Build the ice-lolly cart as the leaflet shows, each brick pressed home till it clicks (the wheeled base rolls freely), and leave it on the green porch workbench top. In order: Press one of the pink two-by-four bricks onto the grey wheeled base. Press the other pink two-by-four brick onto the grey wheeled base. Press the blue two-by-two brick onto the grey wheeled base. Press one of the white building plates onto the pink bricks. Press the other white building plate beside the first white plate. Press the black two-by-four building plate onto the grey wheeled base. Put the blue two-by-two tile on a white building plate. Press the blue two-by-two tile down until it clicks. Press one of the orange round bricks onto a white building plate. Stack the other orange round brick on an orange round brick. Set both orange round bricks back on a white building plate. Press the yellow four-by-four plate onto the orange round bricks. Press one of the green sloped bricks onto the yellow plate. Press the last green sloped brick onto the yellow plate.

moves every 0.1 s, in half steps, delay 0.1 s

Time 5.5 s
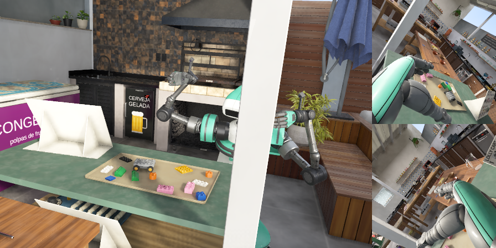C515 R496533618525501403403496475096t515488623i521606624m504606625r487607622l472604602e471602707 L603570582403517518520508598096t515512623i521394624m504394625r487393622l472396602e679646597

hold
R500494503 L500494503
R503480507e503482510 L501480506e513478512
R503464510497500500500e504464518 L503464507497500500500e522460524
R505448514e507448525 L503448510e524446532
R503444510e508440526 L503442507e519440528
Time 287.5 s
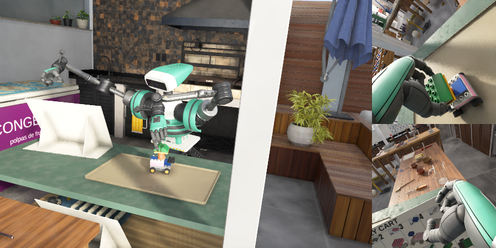C515 R323556637557557441428500430022t516521606i517573607m506544574r490540566l478539559e364569736 L476609563525597499506500600039t515490624i515418625m506455562r490457556l478458551e549549605

L502510501
L502512501
hold
hold
L500510500
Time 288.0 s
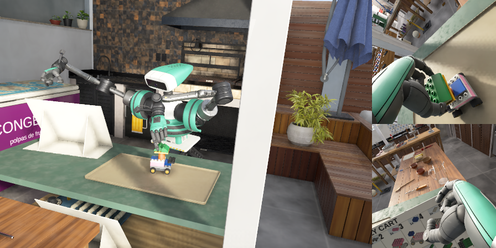C515 R323556637557557441428500430022t516521606i517573607m506544574r490540566l478539559e364569736 L476609563525597498505500600039t515490624i515418625m506455562r490457556l478458551e549549605

L500504500
L501500498
L503496500
L502496501501498498500
L499496504500494500500
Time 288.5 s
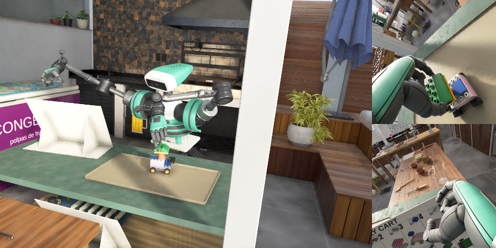C515 R323556637557557441428500430022t516521606i517573607m506544574r490540566l478539559e364569736 L476609563526597499505499600039t515490624i515418625m506455562r490457556l478458551e549549605

L499502504
L500506503
L502510501
L502512501
L503514500
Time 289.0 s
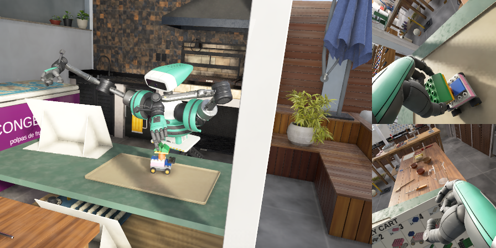C515 R323556637557557441428500430022t516521606i517573607m506544574r490540566l478539559e364569736 L476609564525597499503500600039t514490624i515418625m506455562r490457556l478458551e548548605

L503516500
L503516500t504478498
hold
L501500498
hold
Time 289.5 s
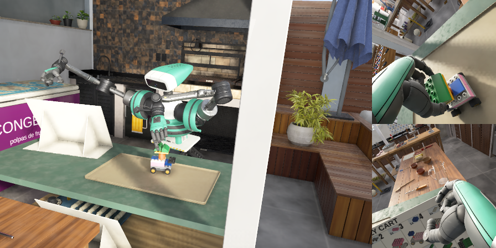C515 R323556637557557441428500430022t516521606i517573607m506544574r490540566l478539559e364569736 L476609564525597499503500600039t515490624i515418625m506455562r490457556l478458551e548548605

hold
Lt501477497
hold
hold
L502502501
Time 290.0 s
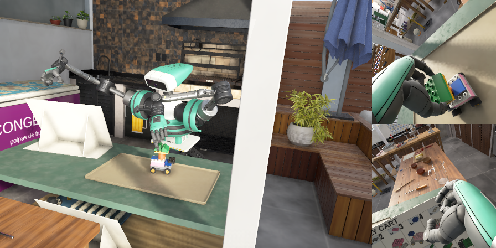C515 R323556637557557441428500430022t516521606i517573607m506544574r490540566l478539559e364569736 L476609563526597499503500600039t516491624i515418625m506455562r490457556l478458551e548548605

L502498501
L500496500
L500494500
hold
hold
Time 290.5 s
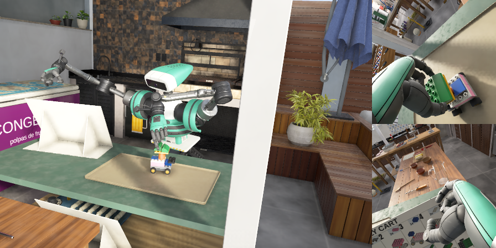C515 R323556637557557441428500430022t516521606i517573607m506544574r490540566l478539559e364569736 L476608563526597500503500600039t516491624i515418625m506455562r490457556l478458551e548548605

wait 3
L503500500
hold
L503500500
L503502500
L502506501
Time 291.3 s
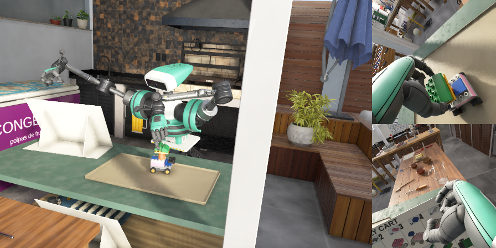C515 R323556637557557441428500430022t516521606i517573607m506544574r490540566l478539559e364569736 L476608563526597500503500600039t516491624i515418625m506455562r490457556l478458551e549548605

L502508501
L500506500
L500504500
L500504500501498498500
hold
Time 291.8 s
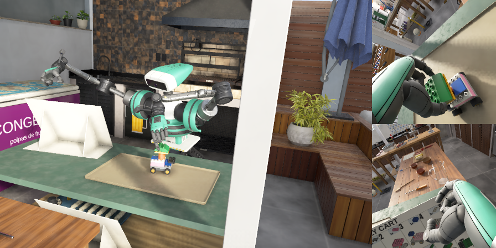C515 R323556637557557441428500430022t516521606i517573607m506544574r490540566l478539559e364569736 L477609563526597499503500600039t515491624i515418625m506455562r490457556l478458551e548548605

hold
hold
L502508501t502463492i503536491m500501501r500500501
L501512498503500500500t504452486i505546484
L501518498t504452485i506547483
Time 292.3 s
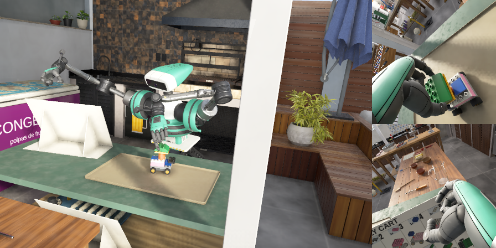C515 R323556637557557441428500430022t516521606i517573607m506544574r490540566l478539559e364569736 L476609563526597500502500600038t514490624i514418625m506455563r490457556l478458551e548548605

L501522498t505450484i507548482
L503526500t505451484m500499499r500500499
L504526498i506549483
L504526495503500500500
L504526495
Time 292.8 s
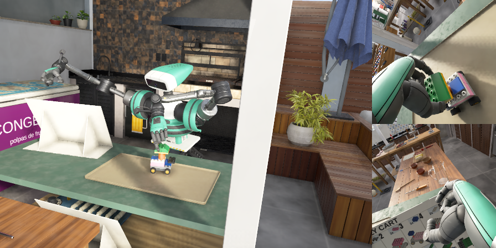C515 R323556637557557441428500430022t516521606i517573607m506544574r490540566l478539559e364569736 L476610564526597500502499600037t514488624i515416624m506455562r490457556l478459551e548549605

L504528498503498500500
L504528498
L504530498
hold
L505530496
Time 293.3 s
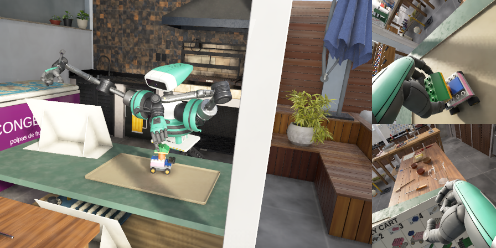C515 R323556637557557441428500430022t516521606i517573607m506544574r490540566l478539559e364569736 L476611564525597500501500600036t512486624i515415624m506455562r490457556l478459551e547549605

hold
hold
hold
L502488494
L509474494504502498500
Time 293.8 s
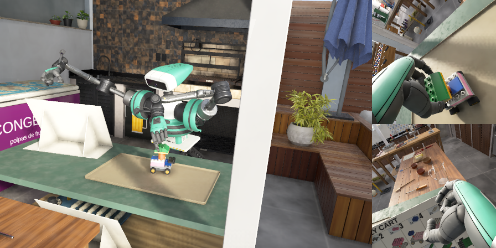C515 R323556638557557441428500430022t516521606i517573607m506544574r490540566l478539559e364569736 L476611564526597500501500600036t512486624i515415624m506455562r490457556l478459551e547548605

L523462489503512500500
L540458492500522500500
L557464489499532502500
L567478486500536500500
L570492481500538500500
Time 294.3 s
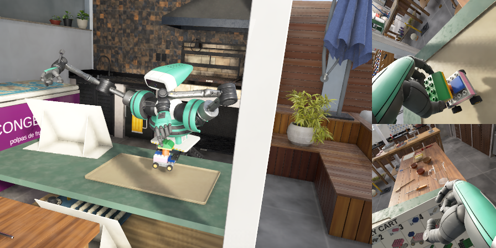C515 R323555637557557441428500430022t516521606i517573607m506544574r490540566l478539559e364569736 L485603562526597497517498599036t513486624i517414624m506455562r490457556l478459551e563554609

L570496479500538500500
L570500481498538499500
L569498483498538499500
L571498484498538499500
L572500483500538500500
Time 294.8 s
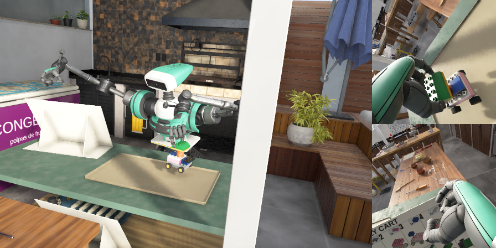C515 R323556637557557441428500430022t516521606i517573607m506544574r490540566l478539559e364569736 L502602556523597489548498588036t513486624i517414624m506455562r490457556l478459551e581578614

L570500481501538498500
L570498481500538497500
L570498481498538499500
L572500483498538499500e508566520
L572500483498538499500e504548518
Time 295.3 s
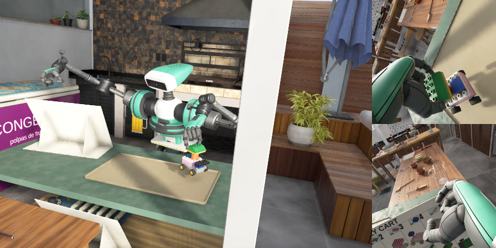C515 R323556637557557441428500430022t516521606i517573607m506544574r490540566l478539559e364569736 L520602552518597482574499567036t513486624i517414624m506455562r490457556l478459551e586602619

L572498483500538497500e500534510
L570498481501538498500e496526502
L568498480500538500500e497514500
L570498481498538499500e500504503
L572498483498538499500
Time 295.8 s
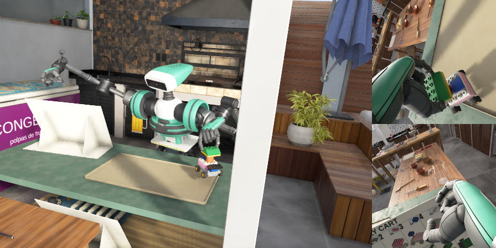C515 R323556636557557441428500430022t516521606i517573607m506544574r490540566l478539559e364569736 L537602547511597477592499539036t513486624i517414624m506455562r490457556l478459551e585608621

L572498483500538497500
L570498481500538497500t507455485
L568500480498538499500
L570500479500538500500
L568506480500538500500
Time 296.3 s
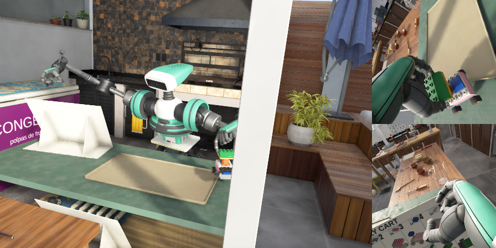C515 R323556637557557441428500430022t516521606i517573607m506544574r490540566l478539559e364569736 L555602542503596474600499506036t515486624i517414624m506455562r490457556l478459551e586601619

L564512482500536497500
L552522486498528499500
L540526489498520499500
L521530495
L508526499500504497500
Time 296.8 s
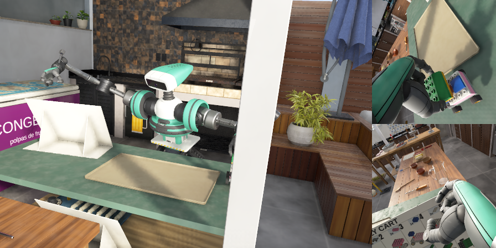C515 R323556637557557441428500430022t516521606i517573607m506544574r490540566l478539559e364569736 L568607538496596474598499481036t515486624i517414624m506455562r490457556l478459551e585593617

L500516500
hold
hold
hold
hold
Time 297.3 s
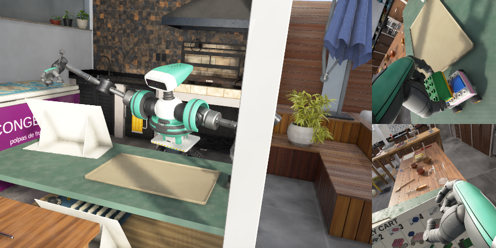C515 R323556637557557441428500430022t516521606i517573607m506544574r490540566l478539559e364569736 L568610538497596474598498481036t515486624i517414624m506455562r490457556l478459551e585594617

L500502500
L500508500
L502512501
L502512501
L500510500
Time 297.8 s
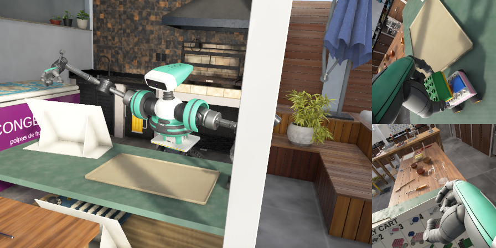C515 R323556637557557441428500430022t516521606i517573607m506544574r490540566l478539559e364569736 L569612538497596474598498481036t515486624i517414624m506455562r490457556l478459551e585596617

L500498500
hold
hold
hold
hold
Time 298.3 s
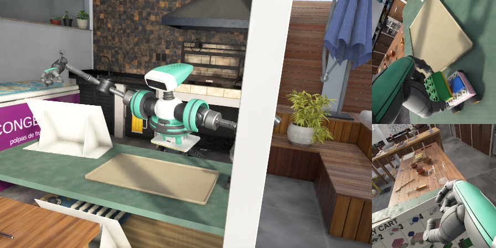C515 R323556636557557441428500430022t516521606i517573607m506544574r490540566l478539559e364569736 L568611538497596474598498481036t515486624i517414624m506455562r490457556l478459551e585596617

hold
hold
Lt503467492i502538492
Lt500490499i500511500
Lt500501500i500499500
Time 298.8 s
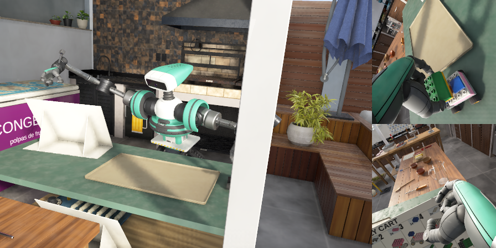C515 R323556637557557441428500430022t516521606i517573607m506544574r490540566l478539559e364569736 L568611538497596474598498481037t515487624i516415624m506455562r490457556l478459551e585596617

Lt500501500i501498500
Lt500501500i501498500
Lt500501500i501498500
Lt500506499i500495500m500501502r500501502l500501501
Lt500512500i499490501m500501506r500501504l500501504
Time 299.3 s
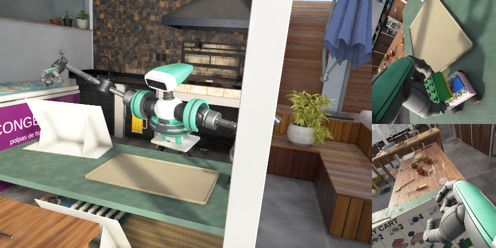C515 R323556637557557441428500430022t516521606i517573607m506544574r490540566l478539559e364569736 L568611538497596474598498481042t515490624i517411625m506455562r490457556l478459551e585596617

Li499492501l501502504
Lt500506500i499498500m500500506r500501506l501501505
L500496500t500501500i499503500m500500506l500500502
L500480500i499504500r500500503l500500502
L499460502m500501504r500500502l500500502
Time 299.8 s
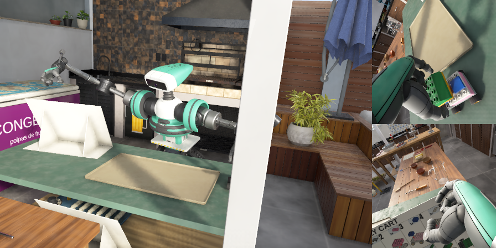C515 R323556637557557441428500430022t516521606i517573607m506544574r490540566l478539559e364569736 L568611538497596474598498481055t515500624i515405625m506456571r490459563l478460556e585594617

L499440509500498500500r500500502
L497430518502492501500
L492436541500480503500r500500502l501500502
L487452562500470503500r500501501
L487470569500466503500
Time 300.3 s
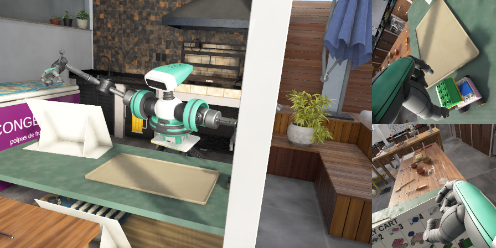C515 R323556637557557441428500430022t516521606i517573607m506544574r490540566l478539559e364569736 L567597544499596474599499490053t515500624i515407625m506457574r490459566l479461559e585598618

L490478565500466503500e503564520
L492484556502470501500e508540526
L492486546502478501500e511522525
L496492526502488501500
hold
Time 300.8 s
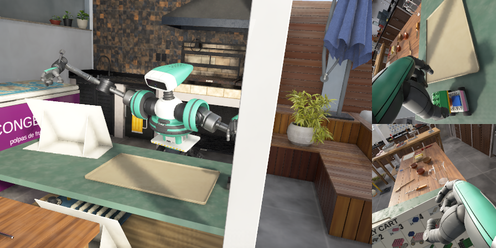C515 R323556637557557441428500430022t516521606i517573607m506544574r490540566l478539559e364569736 L565591557504596473599500514053t515500624i515407625m506457574r490460566l479461560e587608622

L500500500
hold
hold
hold
hold
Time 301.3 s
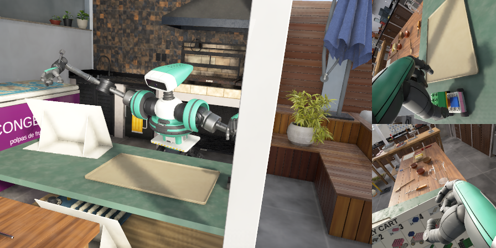C515 R323556637557557441428500430022t516521606i517573607m506544574r490540566l478539559e364569736 L565591558504597474599500515053t515500624i515407625m506457574r490460566l479461560e587608622

hold
hold
hold
hold
hold
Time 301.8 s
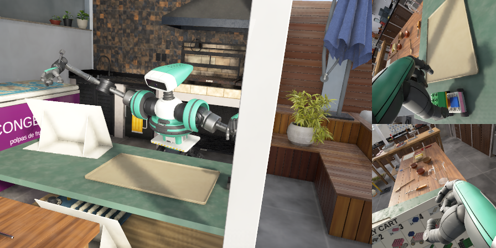C515 R323556637557557441428500430022t516521606i517573607m506544574r490540566l478539559e364569736 L565591558504597474599500515053t515500624i515407625m506457574r490460566l479461560e587608622

done
